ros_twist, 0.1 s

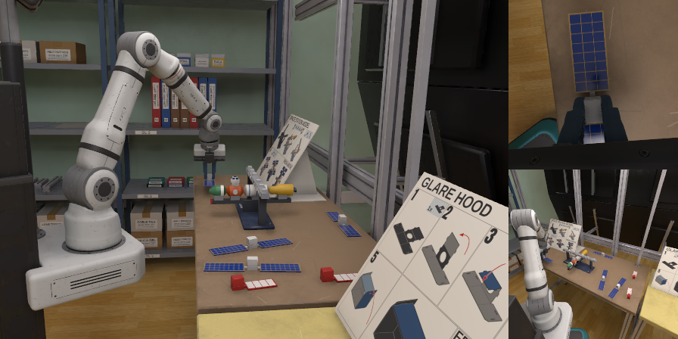R 553 199 56, 17 27 -95, 85 -53 0, 17. Base. Camera -297 -1170 429, 60 77 -21, 79 -61 2

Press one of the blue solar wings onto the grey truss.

twist: {linear: {x: 0.030, y: -0.128, z: 0.131}, angular: {x: -0.13, y: 0.11, z: -1.10}}
gripper: {position: 0.000}
cmd_vel: {linear: {x: 0.000, y: 0.000}, angular: {z: 0.00}}
